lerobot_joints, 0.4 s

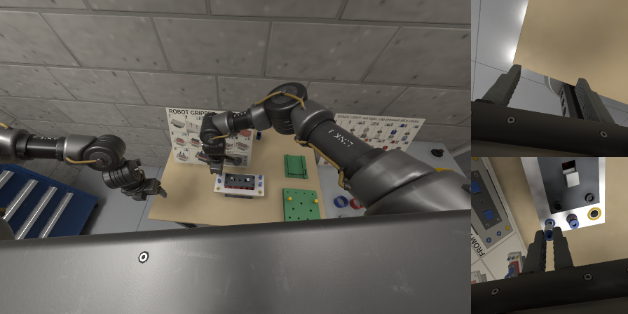R joints 77 -11 -116 73 -64 -6 94, 452 49 111, 0 0 -100, -99 15 0, 11. L joints 82 49 -122 127 -61 -27 -17, 336 317 151, 0 0 -100, 0 -100 0, 76. Torso joints 914. Base. Camera 118 -4 793, 51 -3 -86, -6 -100 0
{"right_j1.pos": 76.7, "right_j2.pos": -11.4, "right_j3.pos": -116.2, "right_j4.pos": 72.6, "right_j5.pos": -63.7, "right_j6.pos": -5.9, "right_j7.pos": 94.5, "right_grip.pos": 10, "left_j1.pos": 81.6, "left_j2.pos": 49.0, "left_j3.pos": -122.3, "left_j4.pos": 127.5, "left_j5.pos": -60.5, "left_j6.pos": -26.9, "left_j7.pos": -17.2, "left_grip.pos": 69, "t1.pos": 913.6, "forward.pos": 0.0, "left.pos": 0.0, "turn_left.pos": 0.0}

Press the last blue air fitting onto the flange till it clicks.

{"right_j1.pos": 75.0, "right_j2.pos": -11.9, "right_j3.pos": -117.1, "right_j4.pos": 70.2, "right_j5.pos": -62.5, "right_j6.pos": -6.2, "right_j7.pos": 93.0, "right_grip.pos": 0, "left_j1.pos": 81.6, "left_j2.pos": 49.0, "left_j3.pos": -122.3, "left_j4.pos": 127.5, "left_j5.pos": -60.6, "left_j6.pos": -26.9, "left_j7.pos": -17.1, "left_grip.pos": 69, "t1.pos": 913.7, "forward.pos": -0.1, "left.pos": 0.0, "turn_left.pos": 0.0}
